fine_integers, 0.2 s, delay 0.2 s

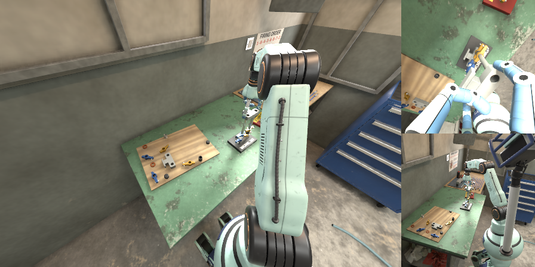R 375 -429 246, -2 0 -100, -100 1 2, 89, tips 0 27 98, 52 30 147, -63 32 145. Base. Head -37 47. Camera 38 162 709, 55 -42 -73, -61 -80 0
37538,-42931,24598,21965,-22227,-254,8896,0,2657,9808,5203,3042,14716,-6280,3228,14540,0,0,0,-6515,8146

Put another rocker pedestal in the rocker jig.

37463,-42890,23654,21962,-22211,-264,7399,0,2649,9814,3625,2852,14727,-4900,3058,14684,4,1,-3,-6512,8147
